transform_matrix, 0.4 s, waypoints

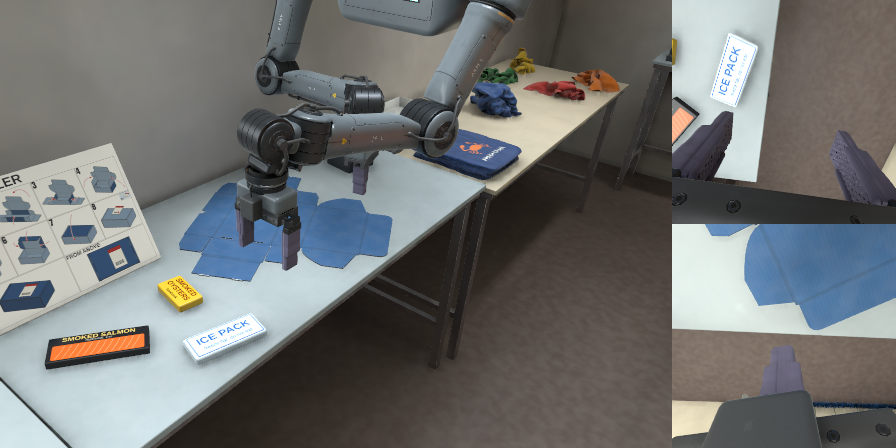R 148 14 207, 0 0 -100, -97 -26 0, 0. L 561 122 278, 0 0 -100, 0 100 0, 94. Base. Camera 1142 711 818, -68 -52 -51, -63 77 5
right matrix: 0.261 -0.965 -0.003 0.148 -0.965 -0.261 0.000 0.014 -0.001 0.003 -1.000 0.207; gripper: 0.000
left matrix: -1.000 0.000 -0.001 0.561 0.000 1.000 0.002 0.122 0.001 0.002 -1.000 0.278; gripper: 0.094
base: 0.000 0.000 0.000

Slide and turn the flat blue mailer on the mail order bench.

right matrix: 0.261 -0.965 -0.002 0.148 -0.965 -0.261 -0.001 0.014 0.000 0.002 -1.000 0.207; gripper: 0.004
left matrix: -1.000 0.000 0.000 0.561 0.000 1.000 0.000 0.121 0.000 0.000 -1.000 0.278
base: -0.002 0.006 -0.227
